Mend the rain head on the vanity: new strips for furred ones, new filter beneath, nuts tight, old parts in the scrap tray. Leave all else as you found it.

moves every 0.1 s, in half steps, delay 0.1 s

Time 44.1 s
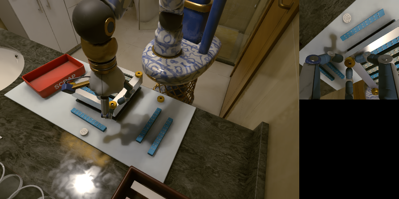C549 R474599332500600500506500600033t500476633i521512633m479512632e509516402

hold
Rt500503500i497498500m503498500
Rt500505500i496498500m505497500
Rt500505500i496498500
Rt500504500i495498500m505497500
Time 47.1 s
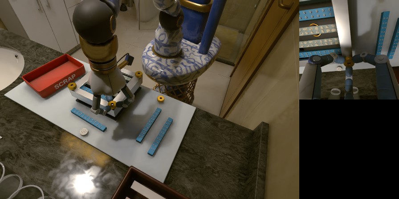C549 R474600332500600500554500416020t500481632i517507632m485508632e491518410

R498498499499384502500
R498498499500382500500
R498498499500382500500e467516507
R498498499499384502500i484494490m513492490
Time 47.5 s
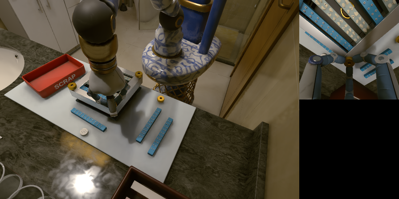C549 R474599332500600500599500486020t500482632i517508633m486509632e486520411

R496498499499384502500
R496498499499392502500
R496498499500430500500
hold
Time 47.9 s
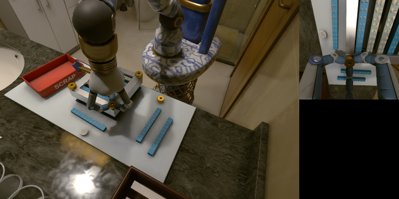C549 R474599332500600500577500564020t500483632i517509633m485510633e480523412

hold
hold
R496498499500506500500t500504497i492496495m507495495
R496498499500516500500t500501500i499500500m501500500
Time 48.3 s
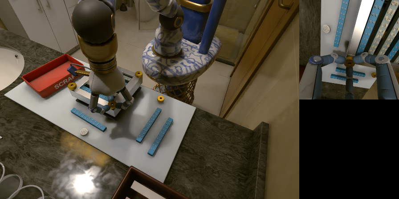C549 R474599332500600500569500572020t500483632i517509633m485510633e479524412

R498498499500554500500t500499500i501500500m499500500
R498498499500594500500t500498500i501501500m499500500
R500500500500614500500t500497500i501501499m499500499
R500500500500618500500t500497500i502502499m498500499
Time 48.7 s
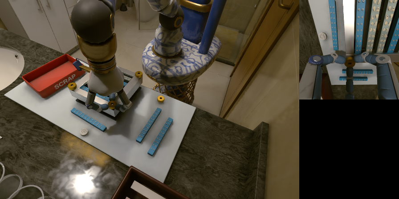C549 R474599332500600500590500543024t500482632i519509633m483511634e481522412

R500498500500616500500t500496500i502502499m497501499e522490496
R501498498500616500500
R500500500500616500500i501501500m498501500
R500500500500616500500
